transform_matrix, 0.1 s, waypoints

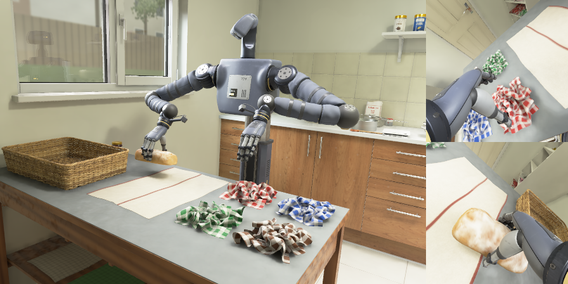R 456 -216 90, 0 0 -100, 100 0 0, 88, tips 15 -9 124, 21 94 126, 4 94 125, -13 93 121, -27 90 109. L 402 218 162, 0 0 -100, -100 1 0, 96, tips 15 12 123, 21 -106 124, 4 -106 125, -13 -107 122, -28 -104 102. Base. Camera 1492 786 463, -81 -55 -21, -56 82 4
right matrix: 0.001 1.000 -0.003 0.456 1.000 -0.001 0.003 -0.216 0.003 -0.003 -1.000 0.090; gripper: 0.088; thumb: 0.015 -0.009 0.124; index: 0.021 0.094 0.126; middle: 0.004 0.094 0.125; ring: -0.013 0.093 0.121; little: -0.027 0.090 0.109
left matrix: -0.009 -1.000 -0.002 0.402 -1.000 0.009 0.000 0.218 0.000 0.002 -1.000 0.162; gripper: 0.096; thumb: 0.015 0.012 0.123; index: 0.021 -0.106 0.124; middle: 0.004 -0.106 0.125; ring: -0.013 -0.107 0.122; little: -0.028 -0.104 0.102
base: 0.000 0.000 0.000

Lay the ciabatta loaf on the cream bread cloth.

right matrix: 0.009 1.000 -0.006 0.470 1.000 -0.009 -0.002 -0.164 -0.002 -0.006 -1.000 0.087; gripper: 0.072; thumb: 0.014 0.003 0.127; index: 0.021 0.088 0.127; middle: 0.004 0.088 0.125; ring: -0.012 0.091 0.122; little: -0.027 0.089 0.109
left matrix: -0.009 -1.000 -0.002 0.402 -1.000 0.009 0.000 0.220 0.000 0.002 -1.000 0.163
